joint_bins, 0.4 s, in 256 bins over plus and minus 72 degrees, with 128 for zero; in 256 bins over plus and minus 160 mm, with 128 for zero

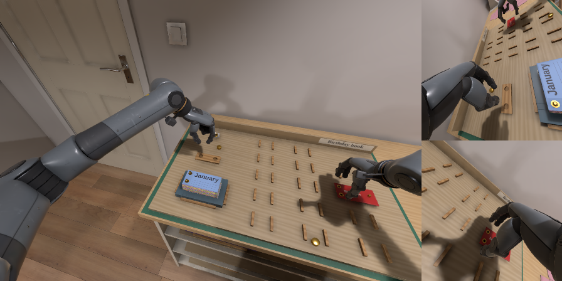R joints 86 117 -108 118 -109 35 -136, 457 -410 80, -1 1 -100, 97 -23 -1, 64, tips 17 7 124, 27 87 125, 6 87 124, -13 40 66. L joints 55 43 -43 97 83 -70 -21, 602 43 122, 0 0 -100, -28 96 0, 7, tips 17 -29 123, 25 -63 125, 6 -44 75, -13 -40 67. Torso joints 617. Base. Camera 133 2 558, 73 2 -68, 3 -100 0

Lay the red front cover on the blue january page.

121 128 124 113 146 114 103 170 128 128 128 128 128 128 128 128 128 128 128 128 128 128 128 128 128 128 128 20 128 128 128 128 128 128 128 128 128 128 128 128 128 128 128 128
